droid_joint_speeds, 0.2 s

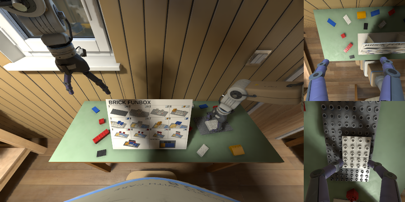R joints 89 39 -125 76 -54 7 -59, 424 -384 29, 0 0 -100, -99 -15 0, 57, tips 0 -35 145, 0 39 146. L joints 137 25 -124 97 -75 40 -116, 400 253 344, 0 0 -100, 0 -100 0, 126, tips 0 75 146, 0 -74 147. Torso joints 556. Base. Head 0 48. Camera 98 -1 623, 67 0 -75, 0 -100 0

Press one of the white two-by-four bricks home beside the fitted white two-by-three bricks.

[0.01, 0.00, 0.00, 0.01, 0.00, 0.00, 0.00, 0.66, 0.000, -0.096, 0.028, 0.000, 0.151, 0.053, 0.00, 0.00, 0.00, 0.01, 0.00, 0.00, 0.00, 0.00, 0.000, 0.000, 0.000, 0.000, 0.000, 0.000, 0.001, 0.000, 0.000, 0.00, 0.00, 0.00]
